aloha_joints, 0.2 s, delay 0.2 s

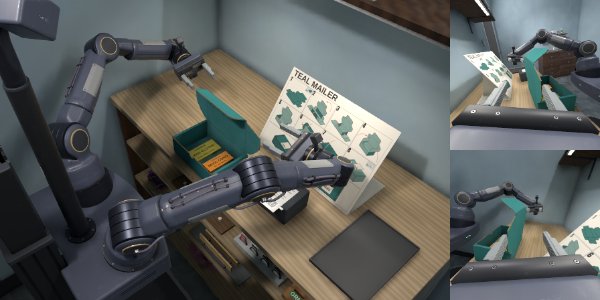R joints 23 56 6 55 54 104 51, 568 -188 183, -14 99 -3, 97 15 21, 75. L joints 29 57 20 56 45 100 54, 568 188 184, -14 -99 -3, -97 14 -22, 75. Torso joints 452. Base. Camera -127 -811 1043, 44 55 -71, 78 -63 -1
[0.501, 0.989, 0.354, 0.973, 0.781, 1.739, 0.950, 0.68, 0.394, 0.974, 0.112, 0.966, 0.947, 1.822, 0.886, 0.68, 0.452, 0.000, 0.000, 0.000]

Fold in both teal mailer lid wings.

[0.477, 0.987, 0.358, 1.003, 0.784, 1.704, 0.943, 0.68, 0.382, 0.945, 0.114, 1.039, 0.955, 1.769, 0.861, 0.68, 0.453, 0.000, 0.000, 0.000]
